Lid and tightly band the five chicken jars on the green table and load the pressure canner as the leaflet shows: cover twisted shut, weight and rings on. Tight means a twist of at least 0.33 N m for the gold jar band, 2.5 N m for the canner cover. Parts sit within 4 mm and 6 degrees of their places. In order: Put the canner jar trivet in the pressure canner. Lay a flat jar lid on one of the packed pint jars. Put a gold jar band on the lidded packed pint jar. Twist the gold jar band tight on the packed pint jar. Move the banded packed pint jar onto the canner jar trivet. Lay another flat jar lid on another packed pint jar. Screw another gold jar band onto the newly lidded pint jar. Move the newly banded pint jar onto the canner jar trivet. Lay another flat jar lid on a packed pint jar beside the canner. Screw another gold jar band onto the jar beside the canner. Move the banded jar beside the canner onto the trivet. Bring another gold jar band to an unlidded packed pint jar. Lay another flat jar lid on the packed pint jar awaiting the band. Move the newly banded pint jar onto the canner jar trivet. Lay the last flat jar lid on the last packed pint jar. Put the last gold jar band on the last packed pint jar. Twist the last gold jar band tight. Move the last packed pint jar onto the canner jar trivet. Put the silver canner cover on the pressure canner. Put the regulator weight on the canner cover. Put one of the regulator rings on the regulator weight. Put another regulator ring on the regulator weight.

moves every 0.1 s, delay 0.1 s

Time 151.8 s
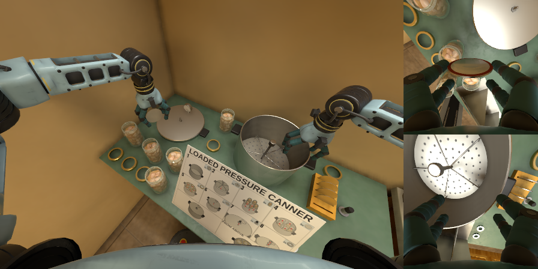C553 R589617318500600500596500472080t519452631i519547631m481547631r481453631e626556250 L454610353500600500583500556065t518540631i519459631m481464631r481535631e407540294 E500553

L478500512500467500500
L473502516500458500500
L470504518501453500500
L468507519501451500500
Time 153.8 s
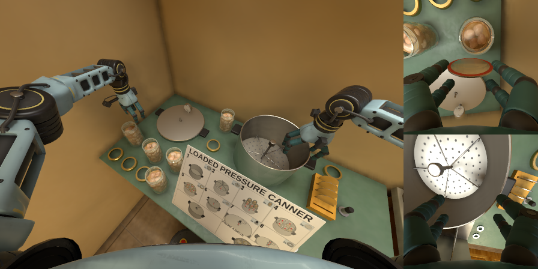C553 R589617317500600500596500472080t519452631i519547631m481547631r481453631e626556250 L422627374500600500427500569065t518540631i519459631m481464631r481535631e415554299 E500553

hold
hold
L500498498
hold
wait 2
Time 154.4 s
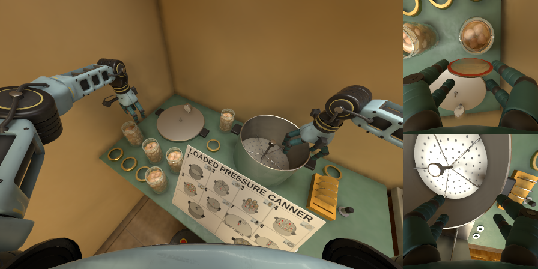C553 R589617317500600500596500472080t519452631i519547631m481547631r481453631e626556250 L422626374500600500427500569065t518540631i519459631m481464631r481535631e415554299 E500553

L497500497505500495500
Re500500502 L494501496510500491500e470493485
L490501495517500484500
L487502493522500479500
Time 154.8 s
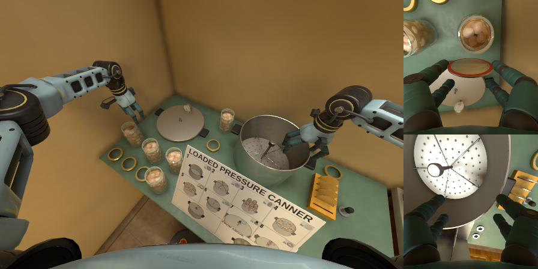C553 R589617317500600500596500472080t519452631i519547631m481547631r481453631e626555250 L420627374511599513427499568065t518540631i519459631m481464631r481535631e406552294 E500553

L485502492525500475500
L485502491527500474500
L486502490528500474500
L487504489528500474500
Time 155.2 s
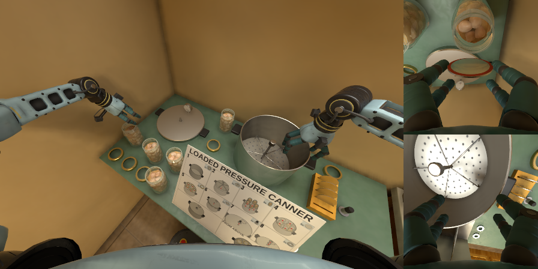C553 R589616318500600500596500472080t519452631i519547631m481547631r481453631e626555250 L417628372539582541427500569065t518540631i519459631m481464631r481535631e388556279 E500553

L488505488527500474500
L488507488526500476500
L488509490521499481500
L489510492515498487500
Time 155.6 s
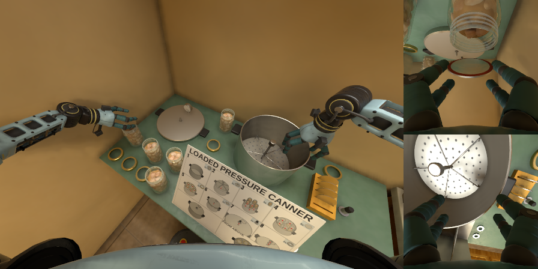C553 R589616318500600500596500472080t519452631i519547631m481547631r481453631e626555251 L414630369557558558428501569065t518540631i519459631m481464631r481535631e382566267 E500553

L492511494509499493500
L495512495
L498511496
L499510497
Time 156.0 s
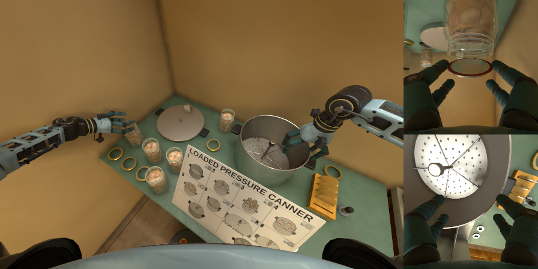C553 R589617318500600500596500472080t519452631i519547631m481547631r481453631e626555251 L412633368559550563427500569064t518540631i519459631m481464631r481535631e382571265 E500553

L499508498
L500506498t500498500i500503500
Lt500499500i500501500
L500502499t500501500i500499500m500499500r500501500
